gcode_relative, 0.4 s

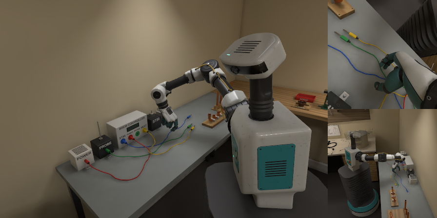R 372 -494 83, 25 -23 -94, -86 39 -33, 48, tips 15 16 124, 24 78 125, 7 78 125, -10 40 66, -22 39 59. Base. Camera 263 561 661, 11 -91 -40, -99 -11 -4

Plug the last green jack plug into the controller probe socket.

G91 G1 X-0.2 Y1.0 Z0.6 A0.0 B0.0 C0.0 S47.7
M100 (base) -39.1 -45.1 -7.3
